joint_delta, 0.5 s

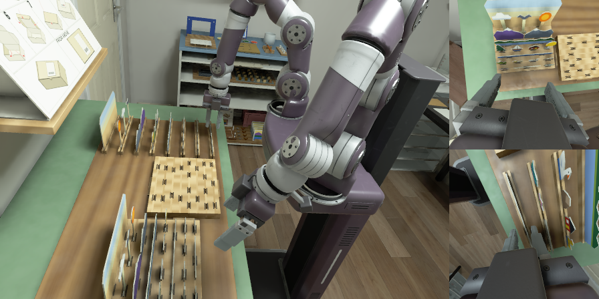R joints 20 10 31 128 16 11 -120, 296 -264 84, 3 5 -100, 99 -11 2, 30. L joints 47 -12 24 135 54 29 -108, 301 317 205, 44 -11 -89, -24 -97 0, 94. Torso joints 708. Base. Camera 399 721 675, -13 -80 -58, -99 7 13

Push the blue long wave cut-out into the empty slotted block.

R475577499487370444578500
